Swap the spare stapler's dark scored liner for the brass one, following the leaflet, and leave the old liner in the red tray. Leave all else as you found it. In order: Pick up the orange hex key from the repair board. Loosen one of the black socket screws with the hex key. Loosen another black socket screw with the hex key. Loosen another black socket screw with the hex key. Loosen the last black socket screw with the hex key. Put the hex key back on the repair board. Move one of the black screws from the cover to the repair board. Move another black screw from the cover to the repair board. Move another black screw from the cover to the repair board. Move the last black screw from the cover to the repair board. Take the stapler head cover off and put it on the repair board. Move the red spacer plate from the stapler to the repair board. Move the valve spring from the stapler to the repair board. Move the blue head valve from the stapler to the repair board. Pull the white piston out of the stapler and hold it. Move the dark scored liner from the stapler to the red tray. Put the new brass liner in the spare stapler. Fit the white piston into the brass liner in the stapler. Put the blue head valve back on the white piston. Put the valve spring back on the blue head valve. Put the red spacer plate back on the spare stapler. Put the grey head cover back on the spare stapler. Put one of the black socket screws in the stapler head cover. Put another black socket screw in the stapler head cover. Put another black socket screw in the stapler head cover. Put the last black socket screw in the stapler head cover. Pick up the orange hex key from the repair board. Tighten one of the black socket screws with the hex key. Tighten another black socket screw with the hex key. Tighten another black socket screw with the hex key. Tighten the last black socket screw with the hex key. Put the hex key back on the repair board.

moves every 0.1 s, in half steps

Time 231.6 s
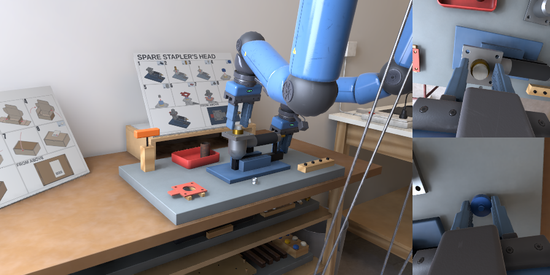C516 R567597551489598517583500555032e627522484 L525563504489598517583499555040e551524418

L495474494500498498500
L489470487500492498500
L478478478500484498500
L468492467500474496500
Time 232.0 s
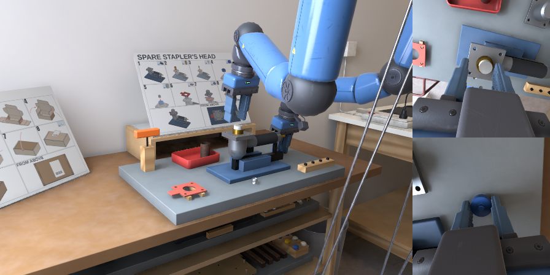C516 R567597551489598516583500555032e627522484 L522557501490598517580498561040e550524418

R500496498 L464504462500468496500
R500488498 L464512460498466496500
R495472494 L464516462498466496500
R486450485502500502500 L466518463498466496500
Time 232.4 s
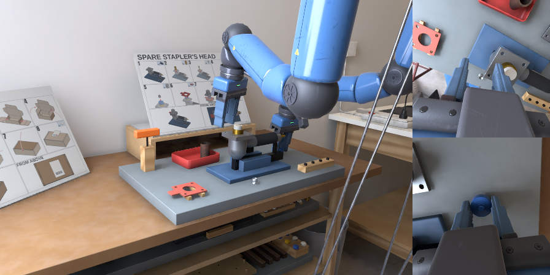C516 R567594550489598517583500555032e627522483 L514559493489599513561496579040e550525414

R475436470504500504500 L466520463498466496503
R463432454504500504500 L466522463500464496500
R454434445506500503500 L466524463499466494500
R447436439506500503500 L466524463497466494500
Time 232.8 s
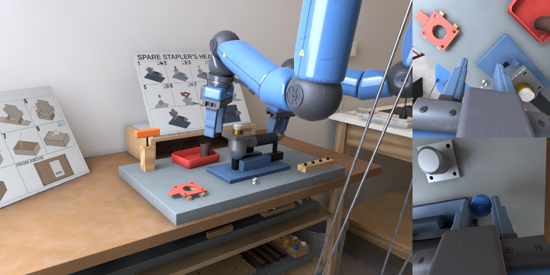C516 R559579541486597521583500555032e629523478 L506564485491599509538495592043e550525412

R447442437506500503500 L468524465498466496500
R445446437507500505500 L468526465500466496500
R445448435505500506500 L468526465500466496500
R443450434505500506500 L468526467498466496503
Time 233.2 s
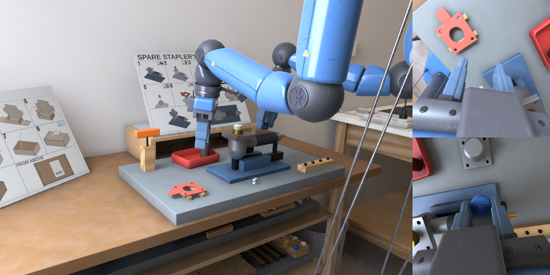C516 R547567526483595526584500555032e627523475 L499570477492600506512495599043e551525410

R442454432506500503500 L468526467498466496500
R442456432506500503500 L468528467500466496500
R440462432507500505500 L470530467500466496500
R442470432505500506500 L470530467498466496500
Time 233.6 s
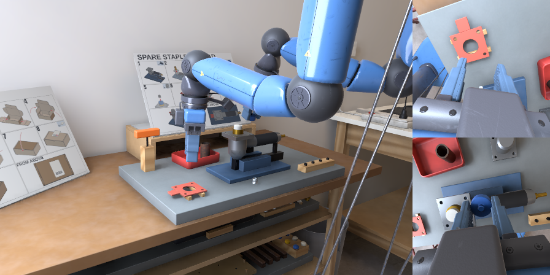C516 R534557511480593531584499555032e620522473 L492577469495600503485496599046e550525410

R454484443502498504500 L471530469498466496500
R470502463 L471532471498466496500
R482510480500500500500 L473534471498466496500
L475536472500466496500
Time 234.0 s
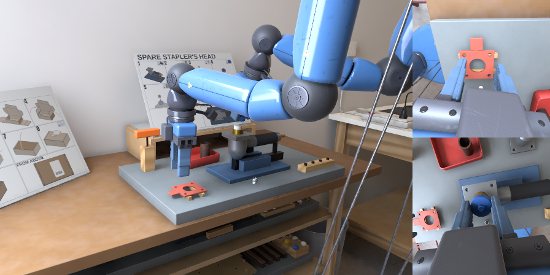C516 R526556502479592532583500555032e615521471 L485584462498600500459499591046e548525411

L477536476500472496500
L482536482500482498500
L491528487500490500500
L497512494
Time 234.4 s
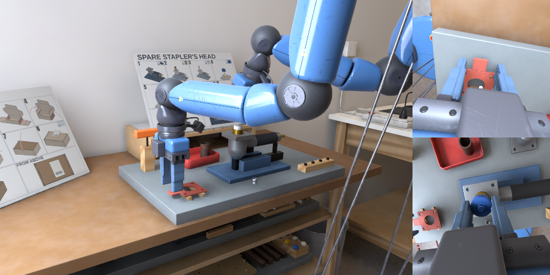C516 R526556502479592532583500555032e615521471 L481592458500600500445500584046e546525411

hold
hold
hold
R500504500502500502500
R500508498
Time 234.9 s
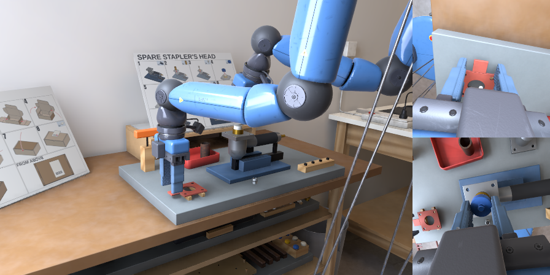C516 R526557502479592533583500555032e616521471 L481592458500600500445500584046e546525411

R500510498504500502500
R500510500504500504500
R502510500
R502508500
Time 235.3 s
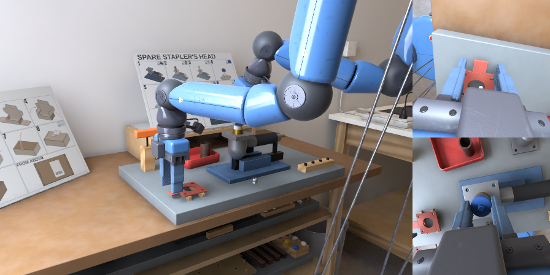C516 R526559502477591535583500555032e617522471 L481592458500600500445500584046e546525411

R500508500
R496506502502500500500
R495502507500500500500
R496502504496500496500
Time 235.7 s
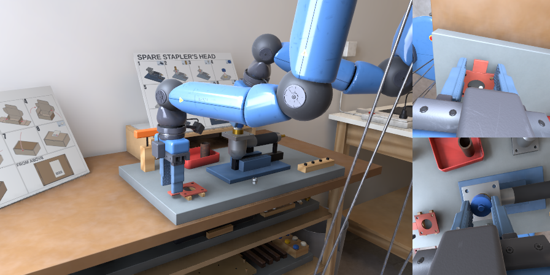C516 R526560502477591535583500555032e617521471 L481592458500600500445500584046e546525411

R500504502489500493500
R500506500483500490500
R500506500478500486500 L500500500
R500506500481500488500
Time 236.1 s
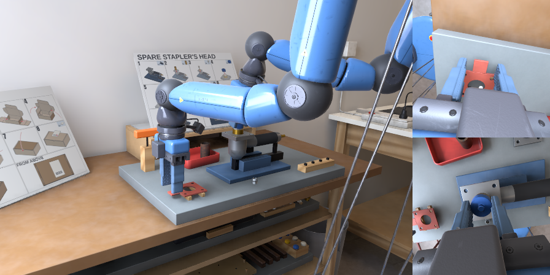C516 R526562502484596524584500555032e612520473 L481592458500600500445500584046e546525411

R500504500487500491500
R502504498491500495500
R504504498496500496500
R504502500498500498500
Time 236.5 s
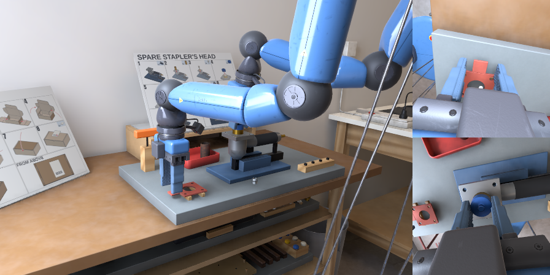C516 R526563502489598517583500555032e609518475 L481592458500600500445500584046e546525411

R502500500
hold
hold
R500500500500500500518
hold
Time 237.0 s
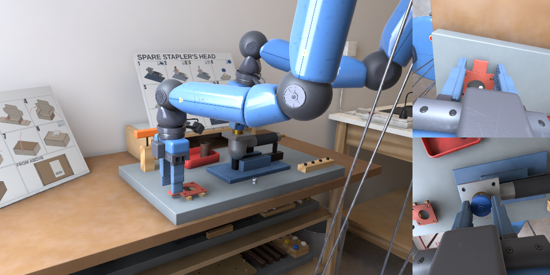C516 R526563502489598516583500555032e609518475 L481592458500600500445500584046e546525411

hold
hold
hold
hold
R500496500
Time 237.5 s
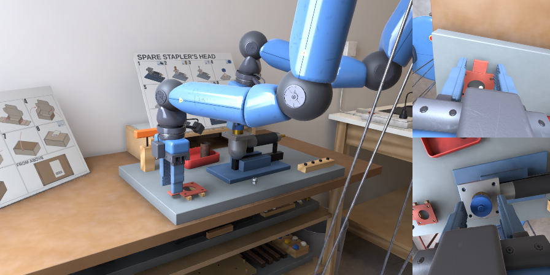C516 R526563502489598516583500555050e609518475 L481592458500600500445500584046e546525411

R500486500
R504478496
R512478481
R520488464500500500497
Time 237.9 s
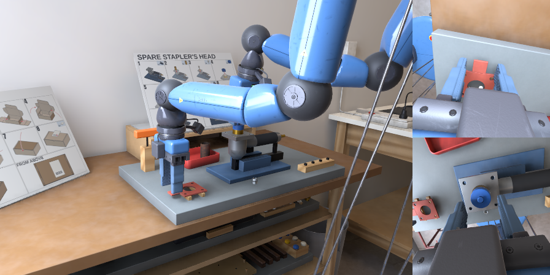C516 R528559499489598516583500555050e610519474 L481592458500600500445500584046e546525411

R529508451
R534530444
R533554446500500500490
R525572455500500500485
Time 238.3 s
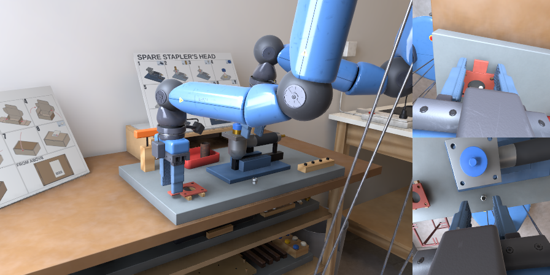C516 R535568488489598517584500555032e618522470 L481592458500600500445500584046e546525411

R519586468
R512588479
R507582487
R505570493
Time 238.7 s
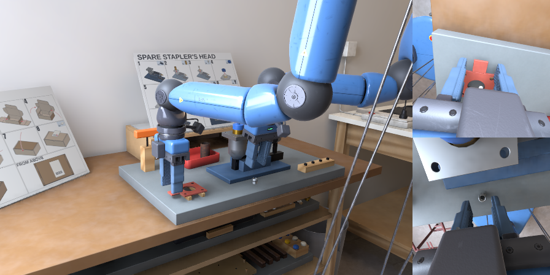C516 R537587484490598517584499555032e623523468 L481592458500600500445500584046e546525411

R504548498
R502528500
R500512500
hold
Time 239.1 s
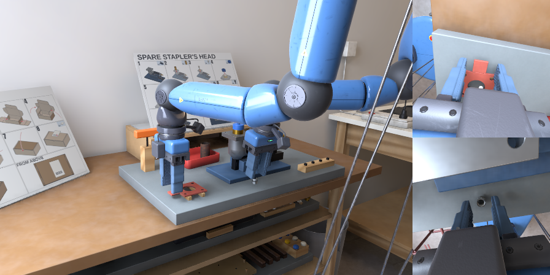C516 R537592483489598517584500555032e623523468 L481592458500600500445500584046e546525411

hold
R500510500
R500522500
R498522500
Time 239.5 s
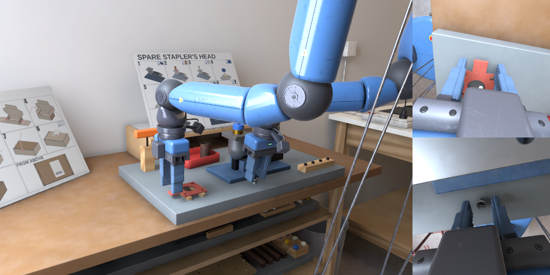C516 R537595483489598517584500555032e622523469 L481592458500600500445500584046e546525411

R500518500
hold
R500502500
R500500500500500502468
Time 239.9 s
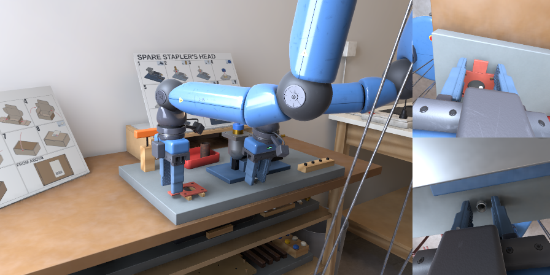C516 R537597483489598517584500555032e621523469 L481592458500600500445500584046e546525411

hold
hold
hold
hold
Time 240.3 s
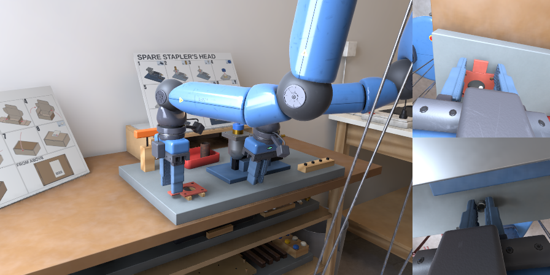C516 R537597483489598517584500555015e622523469 L481592458500600500445500584046e546525411

hold
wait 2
R500492500
R500480500
R500458500
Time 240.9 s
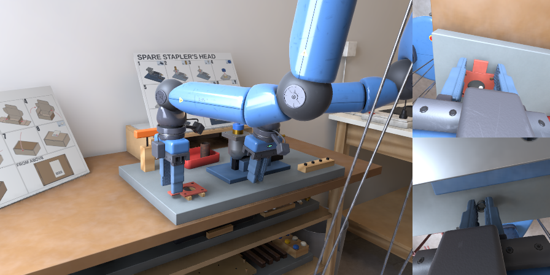C516 R537595483488598517584501555015e622523469 L481592458500600500445500584046e546525411

R498438502
R495418509
R492404515
R486402522
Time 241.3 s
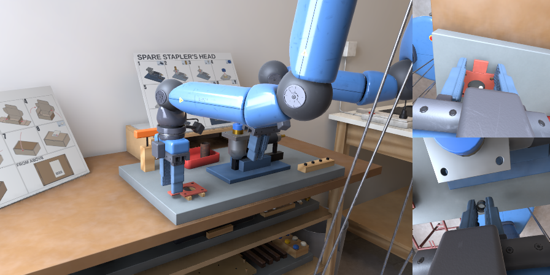C516 R536578485488598517583501555015e623523469 L481592458500600500445500584046e546525411

R481404530
R474410541
R469420550
R469444554
